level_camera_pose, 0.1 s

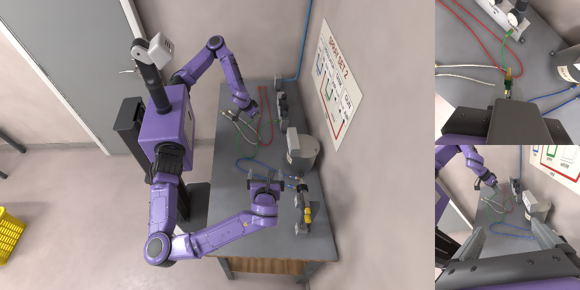R 86 750 451, 15 42 89, 99 -5 -14, 94. L 93 889 884, 36 91 21, 49 1 -87, 15. Base. Camera 1080, -10 77 63, 99 12 0
R522687363515542589599495486094 L523722471536591521549501413015 B500500500

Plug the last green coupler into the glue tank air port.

L532722460540591507517500401000
